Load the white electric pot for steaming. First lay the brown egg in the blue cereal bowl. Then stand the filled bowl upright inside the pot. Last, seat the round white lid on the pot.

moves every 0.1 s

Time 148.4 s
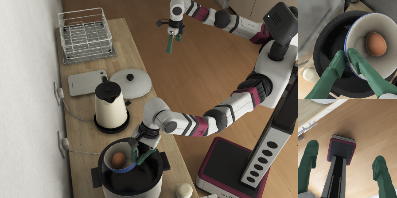C548 R533719543500600500549500587100e590683552 L490715374469590471410483541003e559692402

L500526501506501500500
L500533500508501500500
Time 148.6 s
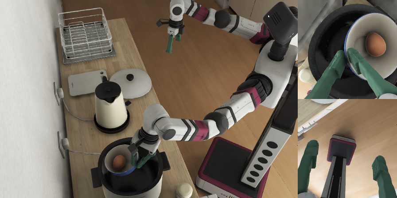C548 R533719543500600500549500587100e590683552 L490722374469592475411481540003e560694401

L500533500507501500500
L500529501504501501500
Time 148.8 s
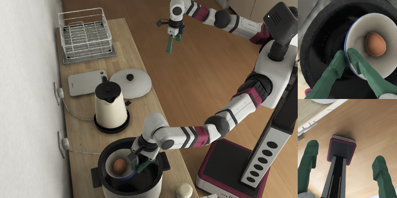C548 R533719543500600500548500587100e590683552 L490730374469593480411479540003e561697399

L500526501
L501524501
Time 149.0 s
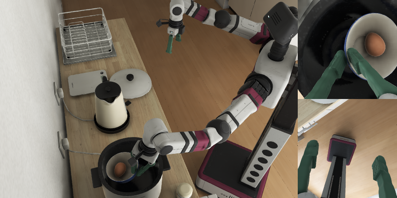C548 R533719543500600500548500587100e590683552 L490736374469593480411479540003e563700397

L501523501
L501523501
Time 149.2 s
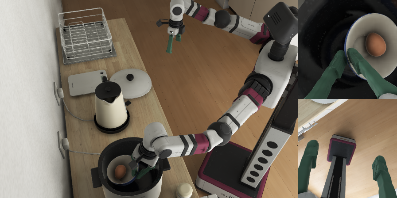C548 R533719543500600500548500587100e590683552 L490741374469593480411479540003e564702396

L500522501
L501521500
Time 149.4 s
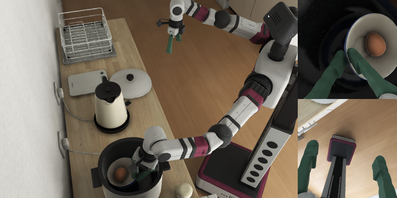C548 R533719543500600500548500587100e590683552 L490747374469593481411479540003e565705395

L501516500
L500511501500500500517
